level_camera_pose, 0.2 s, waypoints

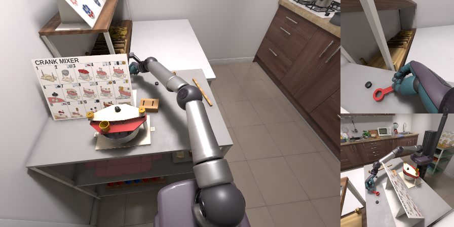R -275 593 786, -71 70 -12, -16 0 99, 1, tips 16 39 125, 23 55 125, 7 55 126, -9 40 60, -21 39 54. Base. Camera 634, 0 78 62, 100 0 0
R431648446429570488484500599001t500500500i500500500m500500500r500500500l500500500 B500500500

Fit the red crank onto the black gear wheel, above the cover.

R431648446429569488484500599000t501509497i499496499m500495498r499501497l500501498
